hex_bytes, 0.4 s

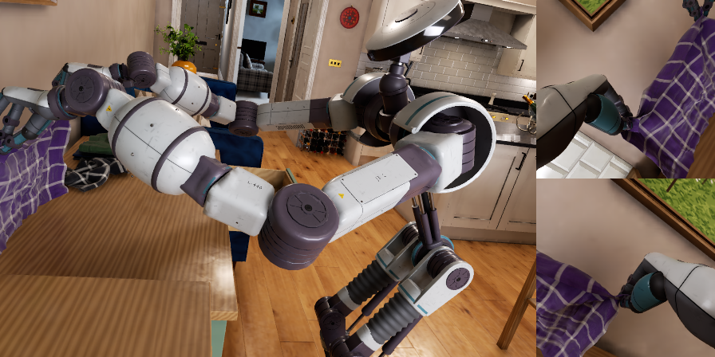R -572 294 1173, -55 83 -10, -81 -56 -14, 0, tips 19 49 154, 30 60 154, 10 62 155. L -504 300 786, -54 84 -9, 81 48 -34, 0, tips 22 -47 154, 30 -65 156, 5 -58 152. Base. Camera 1436, 5 35 93, 99 -15 0

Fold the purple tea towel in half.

7FE6038D17E480A806FFF8008008008008008008008008008F39B68D98237F17FDFFF800800800800800800800800800800800800
